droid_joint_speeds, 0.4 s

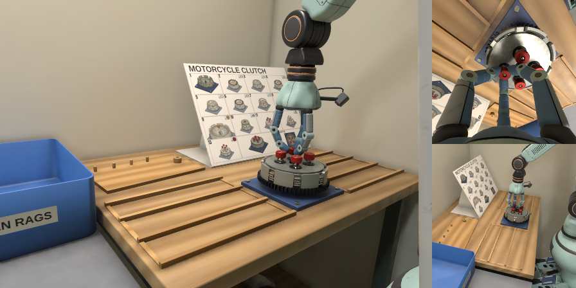R joints -1 -5 130 0 44 -110, 307 4 88, 0 0 -100, -34 94 0, 15, tips 0 -15 146, 15 8 146, -13 7 145. Torso joints 166. Base. Camera -197 486 258, 85 -47 -24, -48 -88 4

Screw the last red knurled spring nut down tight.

[-0.01, -0.01, 0.02, -0.01, -0.01, 1.46, 1.00, 0.000, 0.008, -0.005, -0.007, -0.006, -0.008, 0.009, -0.003, -0.006, 0.000, 0.000, 0.000, 0.000]
